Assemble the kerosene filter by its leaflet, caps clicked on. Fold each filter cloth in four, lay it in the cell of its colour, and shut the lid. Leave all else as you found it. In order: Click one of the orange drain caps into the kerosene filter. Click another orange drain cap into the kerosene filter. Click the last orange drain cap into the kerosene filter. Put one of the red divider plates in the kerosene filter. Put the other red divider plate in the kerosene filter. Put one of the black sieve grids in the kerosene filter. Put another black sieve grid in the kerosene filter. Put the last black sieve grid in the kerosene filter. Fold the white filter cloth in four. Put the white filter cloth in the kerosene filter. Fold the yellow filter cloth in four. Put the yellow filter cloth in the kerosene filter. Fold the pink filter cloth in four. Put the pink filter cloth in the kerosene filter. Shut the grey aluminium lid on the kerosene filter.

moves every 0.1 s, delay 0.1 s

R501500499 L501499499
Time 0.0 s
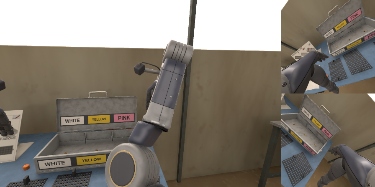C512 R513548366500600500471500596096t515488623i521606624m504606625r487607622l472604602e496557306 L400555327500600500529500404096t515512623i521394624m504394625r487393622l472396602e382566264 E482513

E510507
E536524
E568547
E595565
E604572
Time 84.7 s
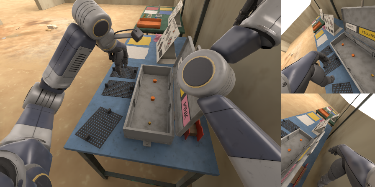C545 R576534343500600500519500598096t515488623i521606624m504606625r487607622l472604602e533543298 L481576357500600500481500402040t515481625i524426626m506426625r490460566l479461560e421578317 E510545

hold
E496500
E478500
E452500
E433500
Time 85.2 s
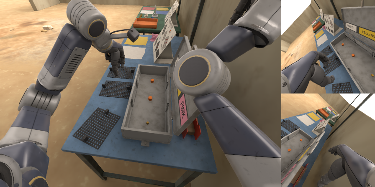C545 R571534347500600500514500599096t515488623i521606624m504606625r487607622l472604602e530543300 L474576356500600500485500401040t515481625i524426626m506426625r490460566l479461560e417578313 E507545

E435500
E456500
hold
hold
hold
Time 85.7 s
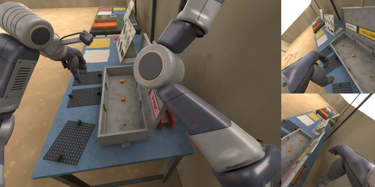C545 R538534362500600500488500599096t515488623i521606624m504606625r487607622l472604602e510543306 L442576346500600500511500401040t515481625i524426626m506426625r490460566l479461560e398578290 E492545

hold
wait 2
B499501500
B492505502
B481513505
B469521507
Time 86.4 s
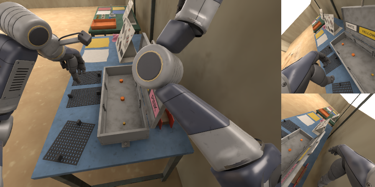C545 R537535362500600499488501599096t515488623i521606624m504606625r487607622l472604602e509543305 L441576345500600499512499401040t515481625i524426626m506426625r490460566l479461560e397578289 E492545

B460528509
B454531512
B452532512
B454531511
B460528510
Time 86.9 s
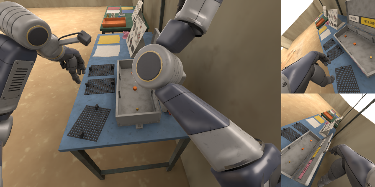C545 R537534362500600500488500599096t515488623i521606624m504606625r487607622l472604602e512543309 L442576346500600500512500401040t515481625i524426626m506426625r490460566l479461560e400578293 E492545

B469521508
B480513505
B492506502
hold
hold
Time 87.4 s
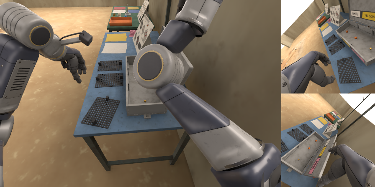C545 R537534363500600500488500599096t515488623i521606624m504606625r487607622l472604602e511543308 L442576347500600500512500401040t515481625i524426626m506426625r490460566l479461560e398578291 E492545

hold
hold
hold
hold
hold
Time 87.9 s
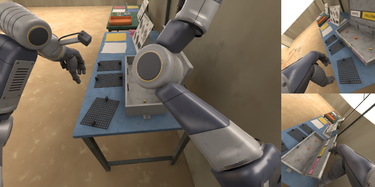C545 R537534362500600500488500599096t515488623i521606624m504606625r487607622l472604602e510543306 L442576346500600500512500401040t515481625i524426626m506426625r490460566l479461560e397578290 E492545

hold
hold
hold
Rr500499500
Ri501500500m501500500r500480501l501492504
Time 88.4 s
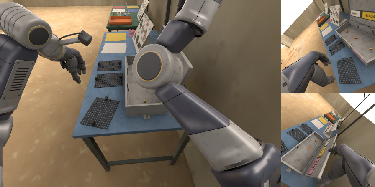C545 R537534362500600500488500599096t515488623i521606624m504606625r487607622l472604602e509543306 L442576346500600500512500401040t515481625i524426626m506426625r490460566l479461560e397578289 E492545

Ri502500500m502500500r501448487l503463506
Ri502500500r502438457l507439486
Rr502459447l506447460
Rl504474456
Rr501499488l500497475
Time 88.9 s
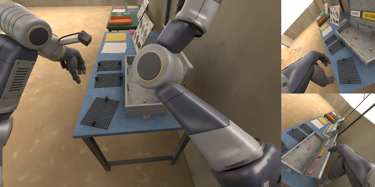C545 R537534362500600500488500599096t515488623i523606624m506606625r489540575l479539579e509543306 L442576346500600500512500401040t515481625i524426626m506426625r490460566l479461560e397578289 E492545

Rr501500498l500500492
R501500498t500504501i500493501m500496500r500500497l501501495
R501504493501499500500t500512501i500485501m500488500e494503497
R501509486503497501500i501486501m500488500e487506493
R502515477505494501500t500513500i501489500m500488500l500500499e481507488
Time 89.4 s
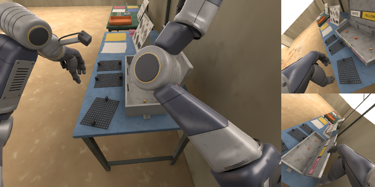C545 R537536360500600501487499599085t515496624i523594626m506598625r490540567l479539560e508544305 L442576346500600500512500401040t515481625i524426626m506426625r490460566l479461560e397578289 E492545

R503520471505492501500t500512500i500489500m500488500e477508484
R503518475504494501500t500513500i500489500m500488500e481505485
R503513483503496500500t500513500i500489500m501488500e488504490
R502507491t500510500i500495500m501489500
Rt500503500i500496500m500495500
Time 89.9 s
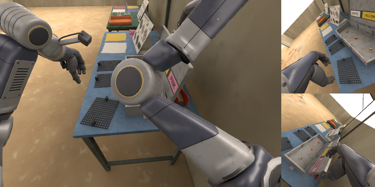C545 R538544350498600509477491597049t515515624i524577626m506580625r490540566l479539560e498547299 L442576346500600500512500401040t515481625i524426626m506426625r490460566l479461560e397578290 E492545

Rt500502500m500497500
Rt500502500i500497500m500498500
Rt500510499i499494499m500494499r500501498l500500498
Rt500502500i500498500m500498500r500501500l500500499
Rt500499500i500502500m500501500
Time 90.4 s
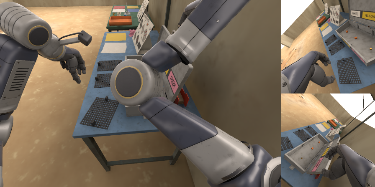C545 R538544349498600509477491597034t515523624i523571625m506572625r490540565l479539559e498547298 L442576346500600500512500401040t515481625i524426626m506426625r490460566l479461560e397578290 E492545

Rr500500501l500500501
Ri500502500
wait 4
R502499498
hold
R501499498
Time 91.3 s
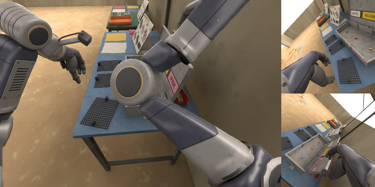C545 R538544349498600509477491597040t515520624i524574625m507574625r490540566l478539560e498547298 L442576346500600500512500401040t515481625i524426626m506426625r490460566l479461560e397578289 E492545

hold
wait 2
R502500499
R505500499501501499500
R509500498502503498500
R513500498502505496500e506509508
